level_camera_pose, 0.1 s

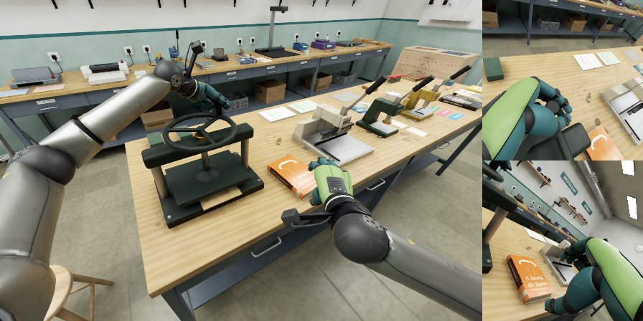R 192 374 359, 7 79 60, 10 -61 79, 73, tips 15 3 125, 21 90 126, 4 91 125, -12 91 122, -28 93 108. L -51 275 643, 79 61 9, 27 -21 -94, 0, tips 17 -44 123, 24 -57 125, 7 -56 125, -10 -40 66, -22 -39 59. Camera 583, 0 63 78, 100 0 0
R548594340507579560510439579073t500500500i500500500m500500500r500500500l500500500 L487569411579561509527479406000t500500500i500500500m500500500r500500500l500500500

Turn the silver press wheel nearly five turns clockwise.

Rr500499499 L498569397579561509527479406003t498506502i499500500r500500501l501500499
